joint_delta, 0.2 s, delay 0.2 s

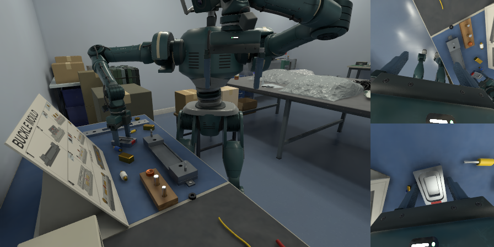R joints 41 91 -75 130 68 -64 -38, 266 -367 821, 0 1 -100, -99 14 0, 69. L joints 105 24 -86 87 -77 101 -114, 471 76 1102, 0 0 -100, 0 -100 0, 110. Torso joints 398. Base. Camera 980 46 1188, -92 -17 -36, -17 99 -3

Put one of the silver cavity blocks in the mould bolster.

R500490502504494492513500 B500500500
